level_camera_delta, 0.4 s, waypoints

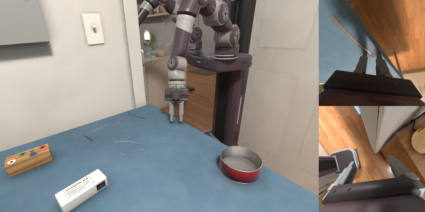R -162 208 1112, 7 91 -41, -97 -2 -22, 94. L 52 352 650, -6 93 -37, 99 0 -16, 28. Base. Camera 1148, -2 41 91, 100 5 0

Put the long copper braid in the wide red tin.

R499500499 L500501500501499500475 B500500500
